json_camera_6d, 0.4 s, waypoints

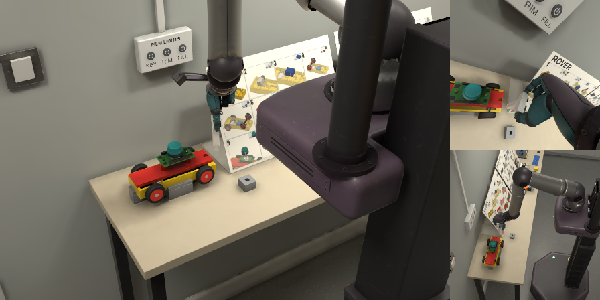R -24 -79 1324, 2 82 57, -13 -56 82, 29, tips 15 15 124, 16 73 125, 6 45 63, -10 42 56, -22 41 51. Base. Camera 884, -1 -82 -57
{"arm": {"position": [-0.024, -0.079, 1.324], "rotation": [-0.992, 0.091, -0.092, -0.127, -0.565, 0.816], "gripper": 0.029, "thumb": [0.015, 0.015, 0.124], "index": [0.016, 0.073, 0.125], "middle": [0.006, 0.045, 0.063], "ring": [-0.010, 0.042, 0.056], "little": [-0.022, 0.041, 0.051]}, "base": [0.000, 0.000, 0.000]}

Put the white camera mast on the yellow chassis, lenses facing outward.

{"arm": {"position": [-0.054, -0.076, 1.346], "rotation": [-0.864, 0.292, -0.410, -0.503, -0.497, 0.707], "gripper": 0.014, "thumb": [0.016, 0.031, 0.122], "index": [0.017, 0.058, 0.122], "middle": [0.006, 0.044, 0.063], "ring": [-0.010, 0.043, 0.056], "little": [-0.022, 0.042, 0.051]}, "base": [0.000, 0.000, 0.000]}
